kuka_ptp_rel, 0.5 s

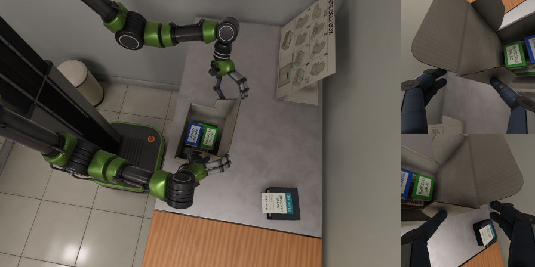R joints 10 15 93 33 -111 -20, 630 -165 231, 60 59 -54, 72 -10 69, 78, tips 0 -48 146, 12 47 146, -12 47 147. L joints 2 23 80 32 -109 -26, 660 88 229, 46 -71 -54, -73 5 -69, 79, tips 0 49 145, 12 -47 146, -12 -47 146. Torso joints 844. Base. Camera 625 -376 1084, -7 33 -94, 99 15 -2

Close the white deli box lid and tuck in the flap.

R: PTP_REL {A1 -1.26, A2 1.29, A3 -0.46, A4 -2.73, A5 -1.55, A6 -1.56}
R: GRIP(74.0)
R: SET_thumb({thumb_x 0.0, thumb_y 2.1, thumb_z -0.4})
R: SET_index({index_x 0.0, index_y -3.9, index_z 1.0})
R: SET_middle({middle_x 0.0, middle_y -3.1, middle_z 0.0})
L: PTP_REL {A1 -1.33, A2 0.86, A3 -0.10, A4 -2.94, A5 -0.92, A6 -1.44}
L: GRIP(77.6)
L: SET_thumb({thumb_x 0.0, thumb_y -0.4, thumb_z 0.9})
